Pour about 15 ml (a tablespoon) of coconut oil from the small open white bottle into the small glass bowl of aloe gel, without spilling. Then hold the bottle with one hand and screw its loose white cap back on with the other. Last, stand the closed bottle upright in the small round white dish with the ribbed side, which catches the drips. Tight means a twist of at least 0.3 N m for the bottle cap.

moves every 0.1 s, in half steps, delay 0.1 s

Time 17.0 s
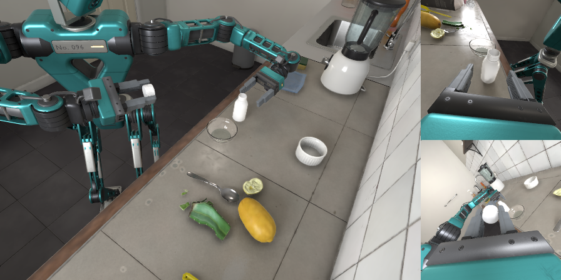C546 R471595381585507552542550425033e352589368 L544638436428537441436500577075e521607506

L470514477500500500497
L467516474500500500497
L470516475500500500497
L478512482500500500497
L487508487500500500497
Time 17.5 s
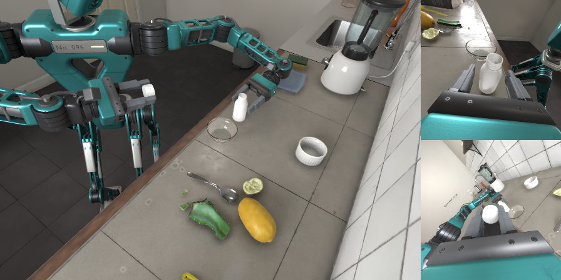C546 R471595381585506552542550425033e352589368 L537642430428537441437500577066e520608507

L495504494500500500497
L497500499500500500497
L498500501500500500497
L500500500500500500497
L502500499500500500497
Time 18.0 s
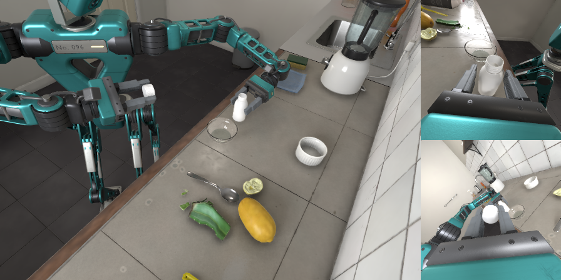C546 R471595381585506552542550425033e352589368 L535643429428537441437500577058e520608508

L500500500500500500497
L500500500500500500497
L500500500500500500497
L500500500500500500497
L500500500500500500497
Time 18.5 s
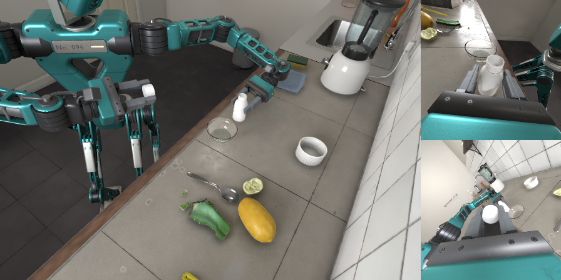C546 R471595381585506552542550425033e352589368 L535643429428537441437500577051e520608508

L500500500500500500497
L500500500500500500497
L500500500500500500497
L500500500500500500497
L500500500500500500497
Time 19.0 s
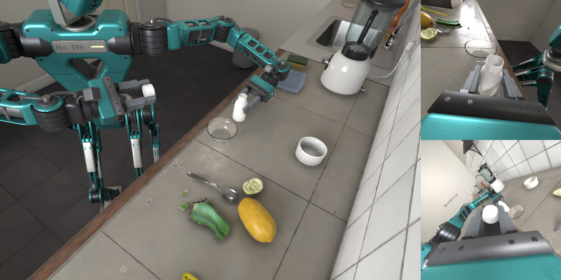C546 R471595381585506552542550425033e352589368 L535643429428537441437500577045e520608508

hold
hold
hold
R495500498497500504500 L500492500502500499500
R487502497494500510500 L499482498501502497500
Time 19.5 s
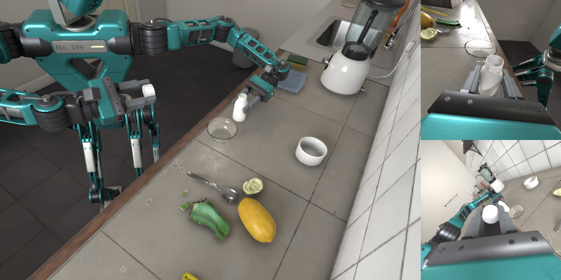C546 R471595381585507552542550425033e352589368 L535643429428537441437500577045e520608508

R479502493487500520500 L497472495502508490500
R472502489484500526500 L497464490504512485500
R465500488481500530500 L498462487505516479500
R462502488480500532500 L496464484507520474500
R462502488480500532500e496422533 L496470479509522473500
